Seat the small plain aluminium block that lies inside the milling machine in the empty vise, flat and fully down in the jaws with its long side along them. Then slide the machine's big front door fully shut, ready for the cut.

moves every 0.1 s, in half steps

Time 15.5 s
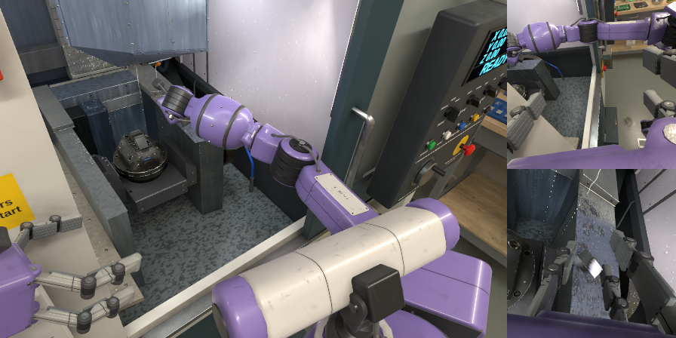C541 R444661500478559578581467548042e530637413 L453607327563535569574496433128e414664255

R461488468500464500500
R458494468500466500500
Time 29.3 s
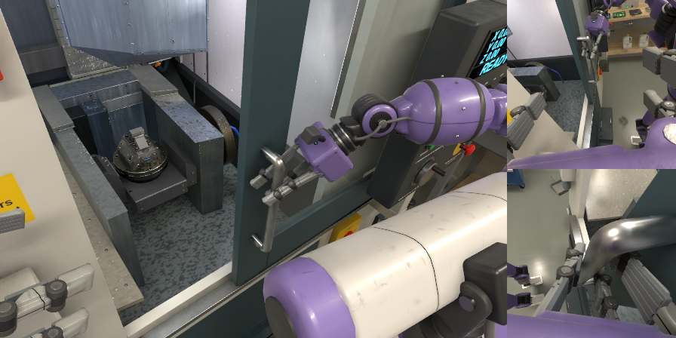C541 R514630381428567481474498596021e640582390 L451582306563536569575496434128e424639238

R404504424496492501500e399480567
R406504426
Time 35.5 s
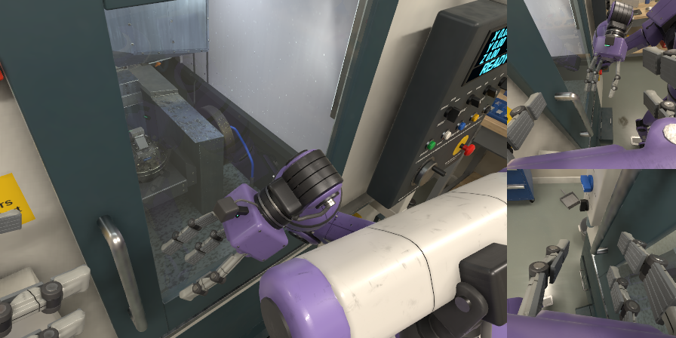C541 R480629333428567479472500596064e540660388 L450582306563535569575496434128e424639238

hold
hold
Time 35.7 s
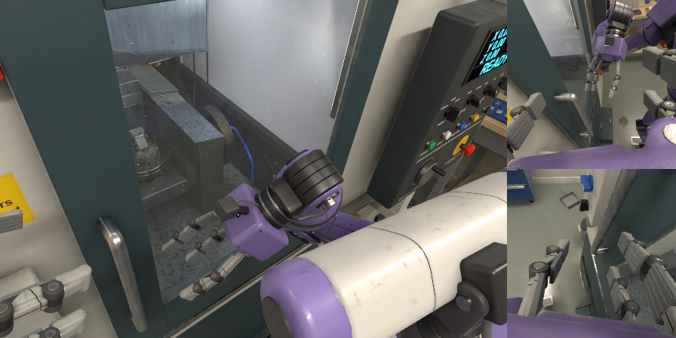C541 R480629333428566479472500596064e540659388 L451582306563535569575496434128e424639238

hold
hold
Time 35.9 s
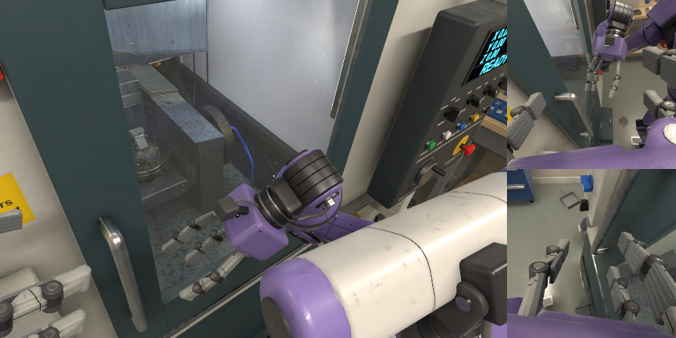C541 R480629333428567479472500596064e540660388 L451582306563535569575496434128e424639238

hold
hold
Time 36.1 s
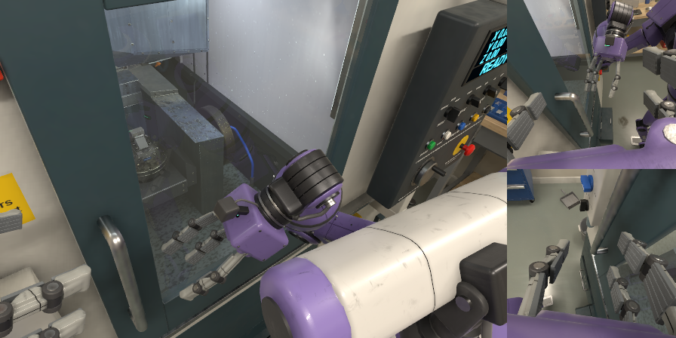C541 R480629333428566479472500596064e540659388 L451582306563535569575496434128e424639238

hold
hold
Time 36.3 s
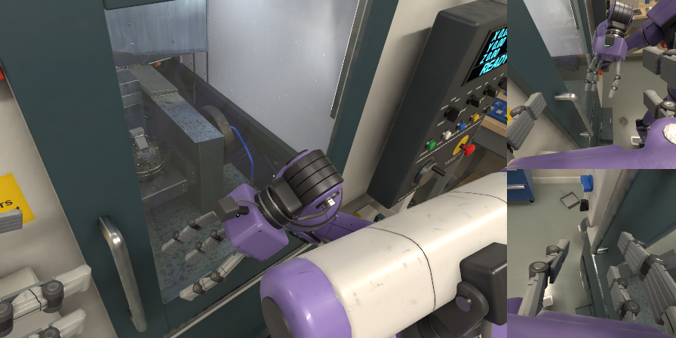C541 R480629333428566479472500596064e540659388 L451582306563535569575496434128e424639238

done
